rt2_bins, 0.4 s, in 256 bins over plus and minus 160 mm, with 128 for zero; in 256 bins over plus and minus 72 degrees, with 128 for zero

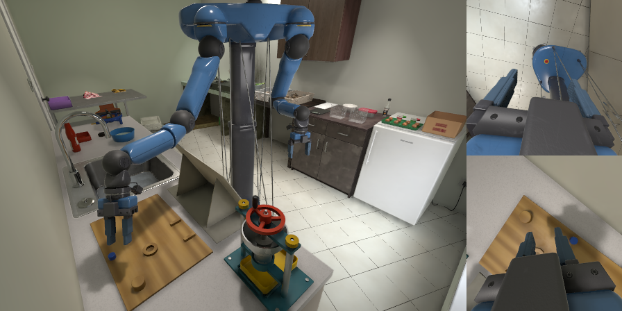R 607 -636 126, 46 -12 -88, -33 -94 -4, 38. L 226 205 77, 10 0 -99, 0 -100 0, 94. Base. Camera 1146 -450 634, -85 26 -46, 30 95 -2

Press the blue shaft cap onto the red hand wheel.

0 97 93 95 128 126 121 153 128 128 128 128 128 128 0 128 128 128
